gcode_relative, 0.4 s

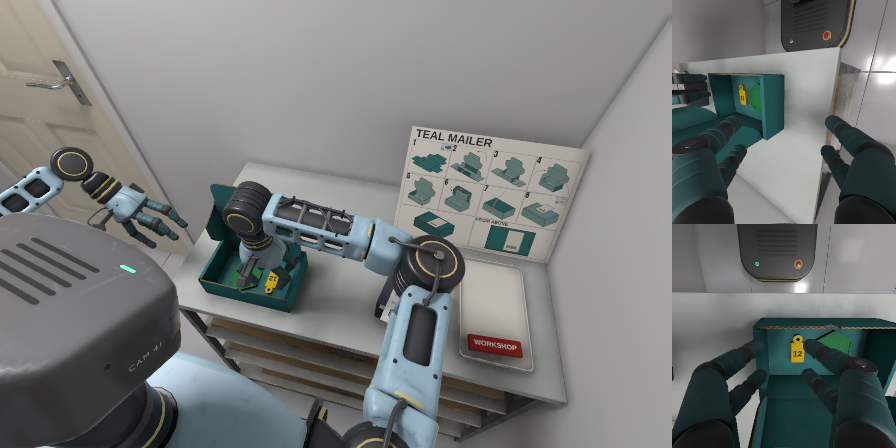R 371 36 914, 1 0 -100, -2 100 0, 39, tips 19 -27 131, 19 28 131, -19 28 131, -19 -27 131. L 405 305 933, 0 -58 -82, 0 82 -58, 85, tips 19 51 131, 19 -51 131, -19 -50 131, -19 50 131. Base. Camera 47 -204 1548, 61 17 -78, 25 -97 -1

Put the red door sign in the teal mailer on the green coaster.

T1 G91 G1 X-3.4 Y-102.0 Z6.5 A-0.2 B0.1 C-4.3 S40.1
T1 M100 (thumb) 0.0 -1.0 -0.1
T1 M100 (ring) 0.0 -1.2 -0.1
T2 G91 G1 X0.0 Y0.0 Z0.0 A0.0 B0.0 C0.0 S85.0
